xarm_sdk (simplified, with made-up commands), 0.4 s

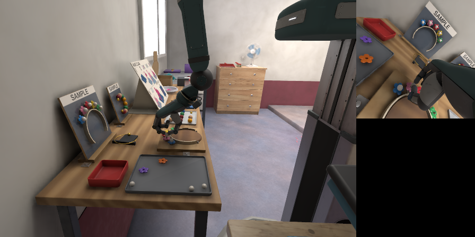R 486 35 32, 2 0 -100, 100 5 2, 1, tips 18 34 106, 19 56 108, 7 44 68. Base. Camera 340 659 327, 15 -93 -34, -99 -17 1
arm.set_servo_cartesian([486.2, 34.7, 31.8, 178.9, 0.0, 92.7])
arm.set_gripper_position(6)
arm.move_thumb(17.7, 34.4, 106.0)
arm.move_index(18.5, 56.4, 107.7)
arm.move_middle(6.5, 43.7, 68.3)
base.move(0.0, 0.0, 0.0)

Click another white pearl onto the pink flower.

arm.set_servo_cartesian([486.8, 34.8, 25.4, 178.9, -0.2, 92.8])
arm.set_gripper_position(0)
arm.move_thumb(18.2, 36.3, 105.1)
arm.move_index(18.5, 54.5, 106.6)
arm.move_middle(6.4, 43.5, 69.0)
base.move(-0.2, 0.0, 0.0)
